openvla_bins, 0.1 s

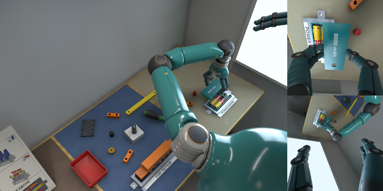R 423 -195 802, -34 20 92, -90 -35 -26, 126, tips 0 -75 146, 12 74 147, -12 74 147. L 340 -40 1220, 0 67 75, -72 -52 46, 53, tips 0 35 145, 12 -35 147, -12 -35 147. Base. Camera 1766, 0 -66 -75

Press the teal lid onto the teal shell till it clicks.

128 128 128 128 128 128 255 128 128 128 128 128 128 128 128 128 128 128 129 128 128 129 78 128 128 128 128 128 128 128 128 128 128 128 128
